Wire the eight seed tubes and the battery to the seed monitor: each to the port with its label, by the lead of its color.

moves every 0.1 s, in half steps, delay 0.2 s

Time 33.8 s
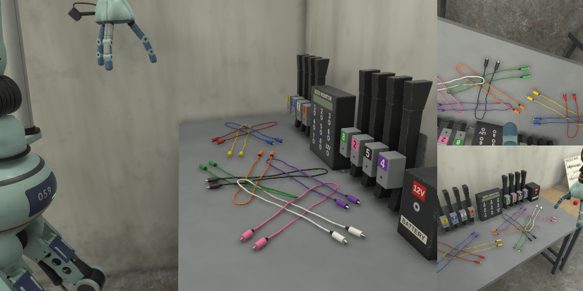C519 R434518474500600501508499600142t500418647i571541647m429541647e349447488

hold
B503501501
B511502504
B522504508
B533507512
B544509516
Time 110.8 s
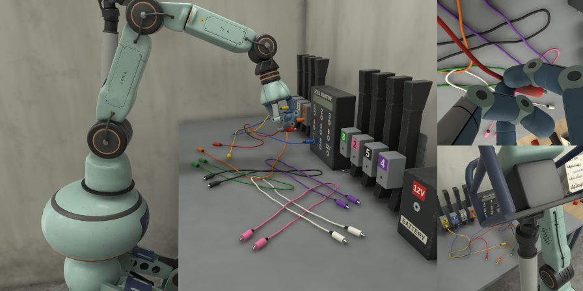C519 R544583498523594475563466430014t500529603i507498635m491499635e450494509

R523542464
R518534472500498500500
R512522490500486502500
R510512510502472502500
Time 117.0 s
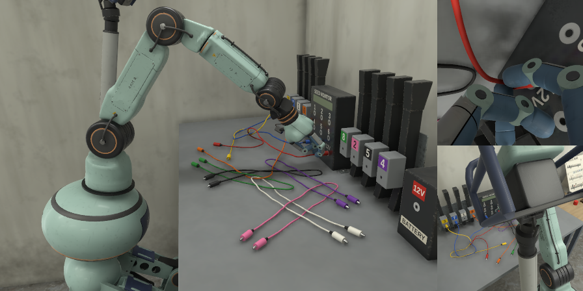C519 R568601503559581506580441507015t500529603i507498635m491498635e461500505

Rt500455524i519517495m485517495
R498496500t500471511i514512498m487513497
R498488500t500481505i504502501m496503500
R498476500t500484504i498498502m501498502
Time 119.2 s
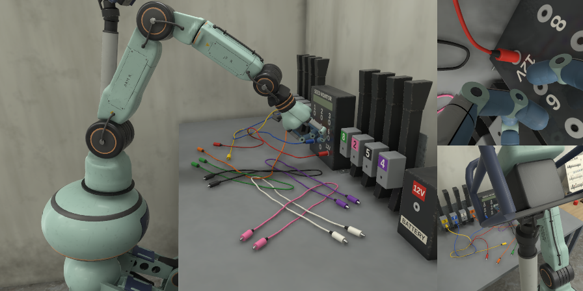C519 R566590502559581506580441507035t500527604i521512632m479512632e455496505

R470498500
R440494499500496500500
R432494499500480504500
R440498501498464506500
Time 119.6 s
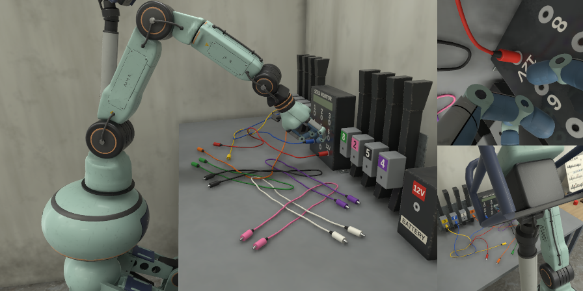C519 R562590502559581507580441508035t500528602i521512632m479512632e450493506

R442500505498452506500
R436500509498446508500
R432502513496442508500
R430502515496440508500
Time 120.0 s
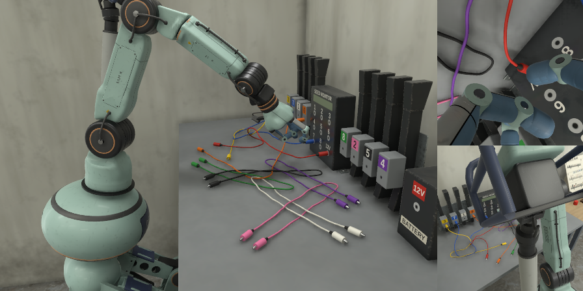C519 R548590503552583521577444531035t500528602i521512632m479512632e444490504

R430502517496438508500
R430502517494438508500
R430504519494440506500
R430504519494438506500
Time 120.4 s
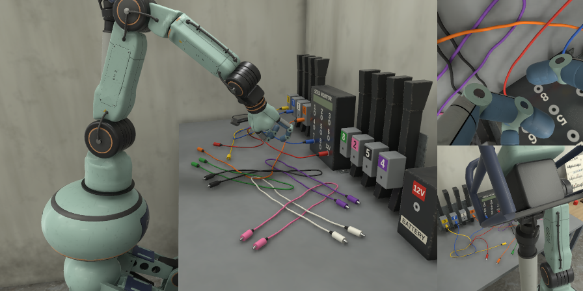C519 R530590507532586539554449567035t500528602i521512632m479512632e440489504

R430504519492438506500
R430504517492440506500
R430502519492440504500
R432502521492440502500
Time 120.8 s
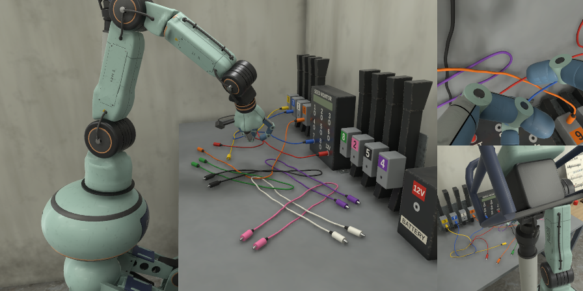C519 R516591511513589544525454585035t500528602i521512632m479512632e438488505

R430504521490438502500
R430504519490440502500
R430508521492440500500
R434512521494442498500
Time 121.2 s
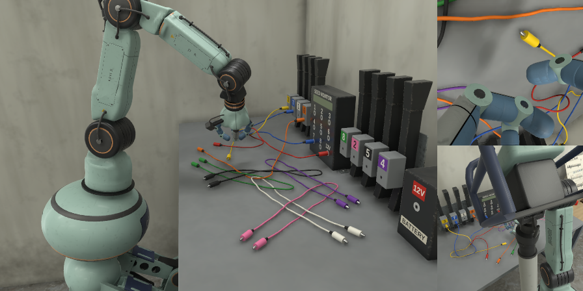C519 R500591515493592540484460590035t500528602i521512632m479512632e432487507

R442516519494448498500
R450520515494454498500
R460524511496466500500
R468524509498480500500
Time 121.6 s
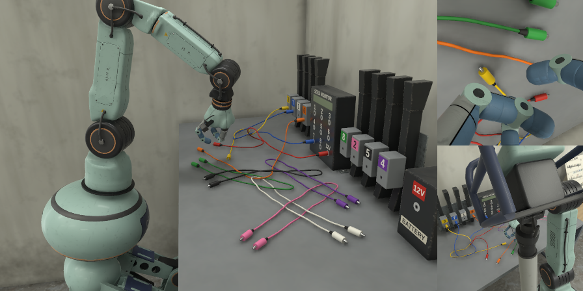C519 R486594519481594529448465578035t500528602i521512632m479512632e427485508

R482516506500490500500
hold
hold
hold
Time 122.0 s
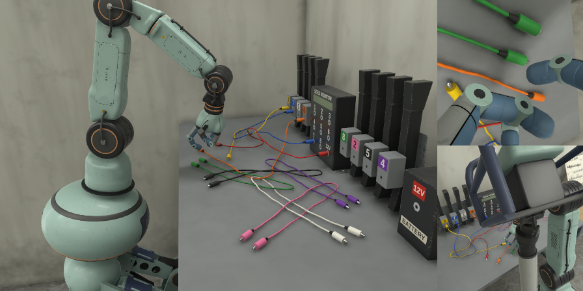C519 R480598521477594525437466570035t500528602i521512632m479512632e427485508

R500520500
R500542502
R502546502
R502542500500498500500
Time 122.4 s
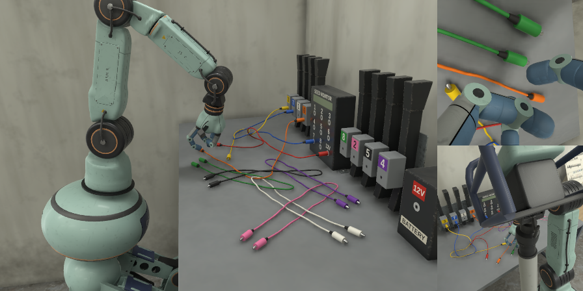C519 R480601521477594525437466570035t500528602i521512632m479512632e430486508

R500534500
R500524500
R500514500
hold
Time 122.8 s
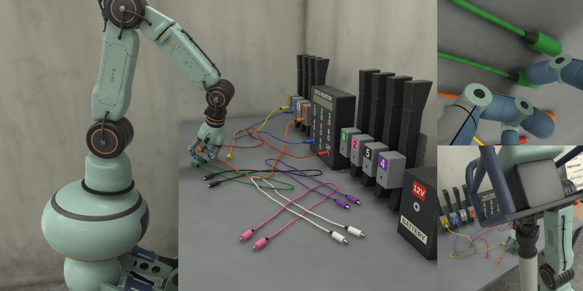C519 R480610521477594525437466569035t500528602i521512632m479512632e436488508

hold
hold
Ri488493503m512493503
Ri487493501m513493501
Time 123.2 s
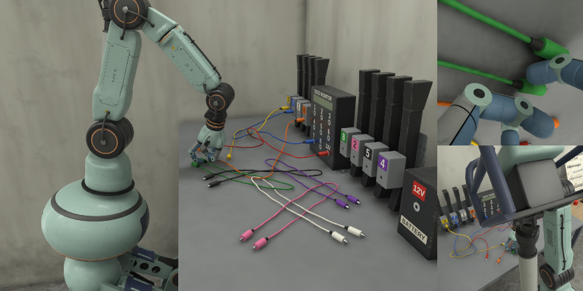C519 R480611521477594525437466569035t500528602i521512632m479512632e436488508

Ri486492499m514492498
Ri484491493m516491493
Ri484491492m516491492
Ri483492490m517493490
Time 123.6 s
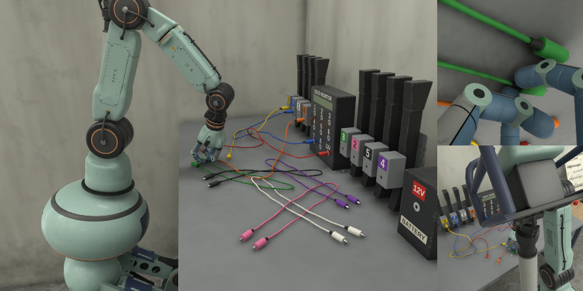C519 R480611521477594525437466569016t500528602i509504634m491503634e436488508

Ri483495490m517495490
Ri483497490m517497490
hold
hold
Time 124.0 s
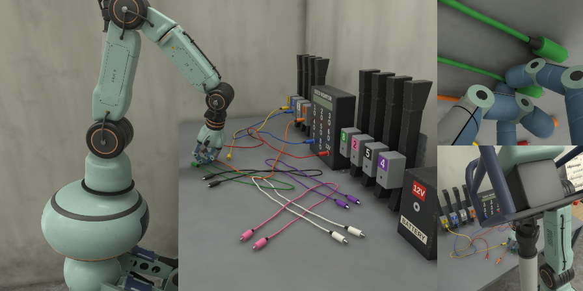C519 R480611521477594525437466569014t500528602i508500634m492499634e436488508

hold
R502474498
R504448498500504500500
R510440498498518500500
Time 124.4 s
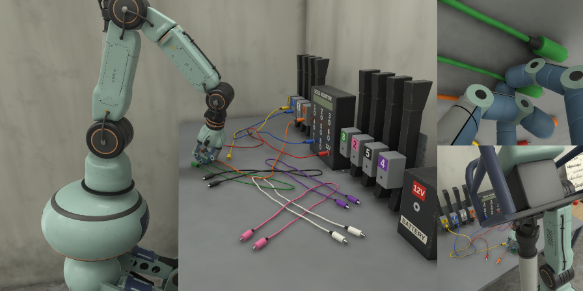C519 R480608521477594525437466569014t500528602i508500635m492499635e434487508

R520446498498534498500
R536456497498546498500
R552466495498554498500
R566476495498558500500
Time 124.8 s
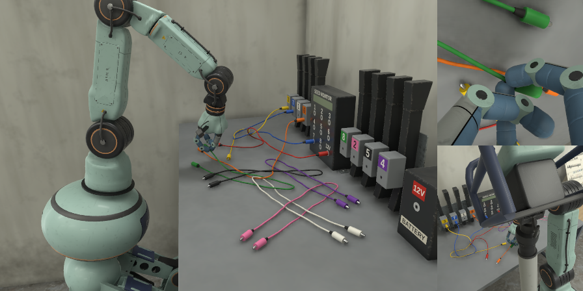C519 R485597520484595528454468582014t500528602i508499635m492499635e426485508

R572482495496560500500
R574484495496560498500
R572486495496560498500
R572486495496562500500
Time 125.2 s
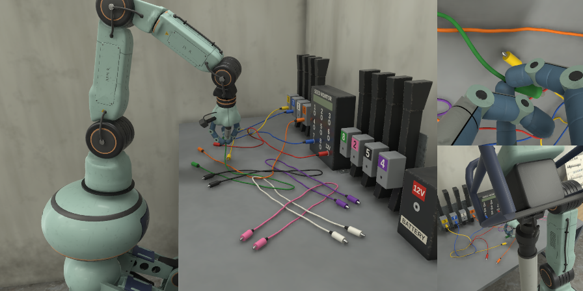C519 R501592520498595530494470595014t500528602i508499635m492499635e429486508

R574486495496562500500
R574488495496560498500
R574488495496560500500
R574490497496560500500
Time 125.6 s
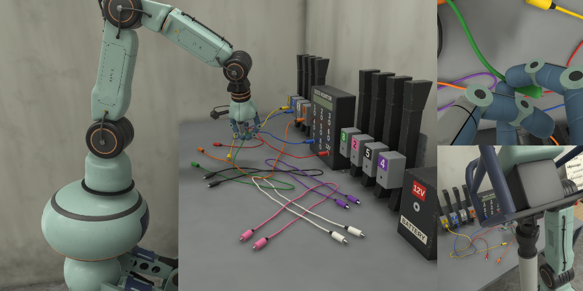C519 R517589518510596525537473589014t500528602i508499635m492499635e435487507

R574494497498560500500
R574500497498560500500
R574510495498560502500
R568526497498560502500
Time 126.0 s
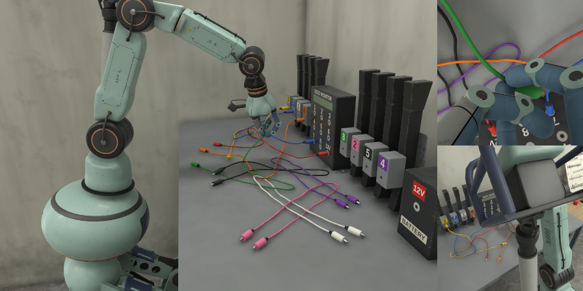C519 R534588518518597516573476564014t500528602i508499635m492499635e444491508

R560538497498558502500
R552540499498554502500
R546536499498546500500
R546534499500532500500
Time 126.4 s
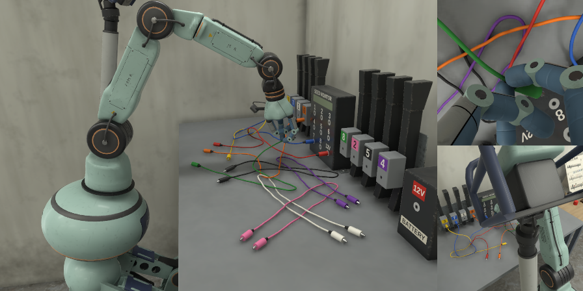C519 R547595517520598506594479528014t500528602i508499635m492499635e457497509

R546530501500518500500
R542522503500508500500
R534512503
R520506502500500498500
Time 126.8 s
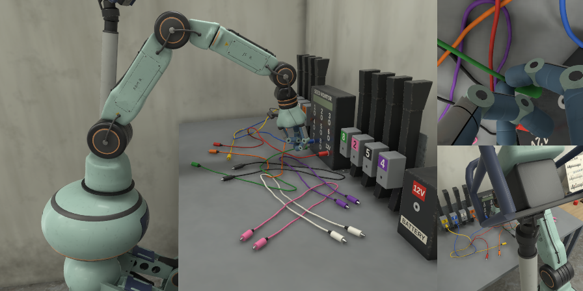C519 R557601517520598502597480512014t500528602i508499635m492499635e466504510

hold
R500500500
hold
hold
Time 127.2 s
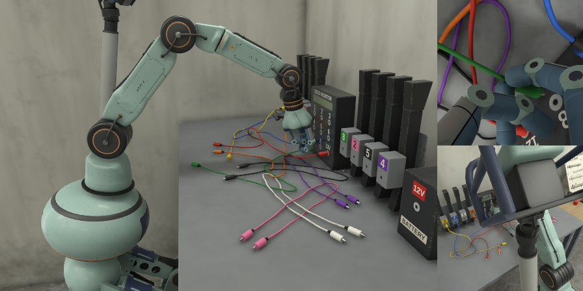C519 R560602517521598502597479512014t500528602i508499635m492499635e468505510

R506494496500494502500
R512490494502490504500
R514492496
R514496500500498500500
R514500502
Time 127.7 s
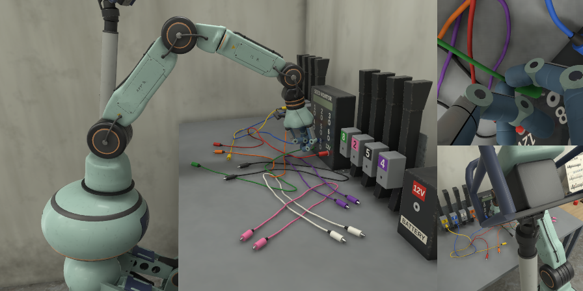C519 R561601517519598504597481516014t500528602i508499635m492499635e470507510

R512502502
R510502500
R510498500
hold
